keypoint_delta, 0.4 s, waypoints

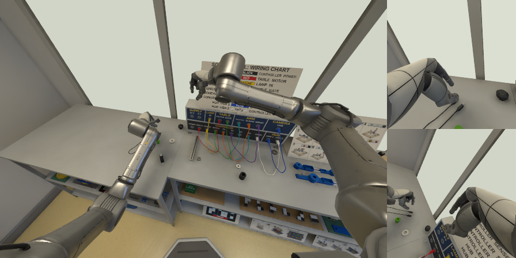R 7 306 554, -22 94 24, -48 -32 81, 17, tips 15 27 134, 17 74 135, 6 47 80, -11 43 71. L -250 549 622, 21 87 45, 48 31 -82, 12, tips 15 -31 134, 16 -70 135, 7 -47 81, -11 -43 72. Base. Camera 1501, 0 70 72, 100 0 0

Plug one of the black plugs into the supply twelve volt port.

R493500511460492480476498479t500501500i500500500m500500500r500501500 L422534520530486506510504492t500501500i500500500m500500500r500500501 B500500500
